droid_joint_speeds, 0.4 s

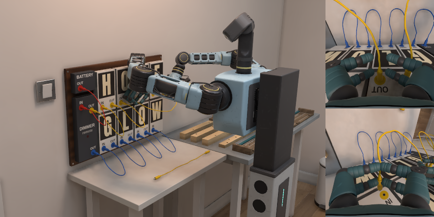R joints 108 42 -101 93 122 -66 -44, 509 -75 267, 2 50 -86, 0 86 50, 0, tips 19 -4 106, 19 6 107, -19 10 106, -19 -10 106. L joints 103 25 -94 74 98 -92 -43, 560 113 259, 6 0 -100, 3 100 0, 22, tips 19 19 109, 19 -19 109, -19 -19 109, -19 19 109. Torso joints 704. Base. Camera -668 1423 741, 61 -75 -27, -78 -63 1

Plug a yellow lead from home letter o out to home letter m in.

[0.00, 0.00, 0.00, 0.00, 0.00, 0.00, 0.00, 1.00, 0.000, 0.000, 0.000, 0.000, 0.000, 0.000, 0.000, 0.000, 0.000, 0.000, 0.000, 0.000, 0.07, 0.01, 0.05, 0.01, 0.04, -0.09, 0.02, 0.71, 0.000, 0.013, 0.000, 0.000, -0.015, -0.001, 0.000, -0.014, 0.001, 0.000, 0.014, 0.001, 0.000, 0.000, 0.000, 0.000]
